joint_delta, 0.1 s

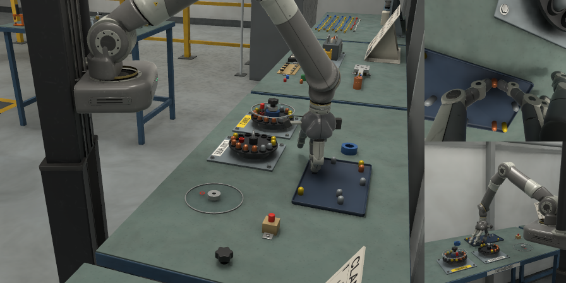R joints 1 52 -7 93 4 41 -114, 643 -52 28, 1 5 -100, 9 99 5, 8, tips 0 -18 174, 30 116 164, 0 13 176, -30 111 168. Torso joints 873. Base. Camera 316 -1314 666, 1 91 -41, 100 -2 0

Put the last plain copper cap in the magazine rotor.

R492490490504507509491492t500517493i500492505m500474487r500498501
